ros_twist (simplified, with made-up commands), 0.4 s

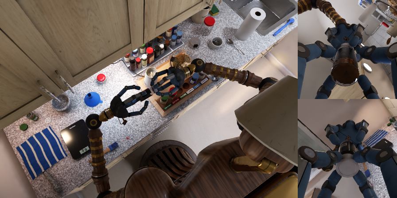R 480 -59 334, 0 100 0, 4 0 -100, 37, tips 0 -27 178, 28 0 178, 0 29 178, -29 0 178. L 482 31 330, -1 -100 0, 16 0 -99, 67, tips 0 43 179, 44 1 179, 0 -44 179, -43 0 179. Base. Camera 158 220 1333, 27 -20 -94, -52 -86 3

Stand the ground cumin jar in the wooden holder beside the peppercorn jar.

right_twist: {linear: {x: -0.002, y: 0.009, z: 0.001}, angular: {x: 0.00, y: 0.00, z: 0.00}}
right_gripper: {position: 0.022}
right_thumb: {thumb_x: 0.000, thumb_y: 0.000, thumb_z: 0.000}
right_index: {index_x: 0.000, index_y: 0.000, index_z: 0.000}
right_middle: {middle_x: 0.002, middle_y: 0.000, middle_z: 0.003}
right_ring: {ring_x: 0.000, ring_y: 0.000, ring_z: 0.000}
left_twist: {linear: {x: -0.003, y: 0.009, z: 0.000}, angular: {x: 0.00, y: 0.00, z: 0.00}}
left_gripper: {position: 0.068}
left_thumb: {thumb_x: 0.000, thumb_y: 0.000, thumb_z: 0.000}
left_index: {index_x: 0.000, index_y: 0.000, index_z: 0.000}
left_middle: {middle_x: 0.000, middle_y: 0.000, middle_z: 0.000}
left_ring: {ring_x: 0.000, ring_y: 0.000, ring_z: 0.000}
cmd_vel: {linear: {x: -0.018, y: 0.236}, angular: {z: -0.494}}
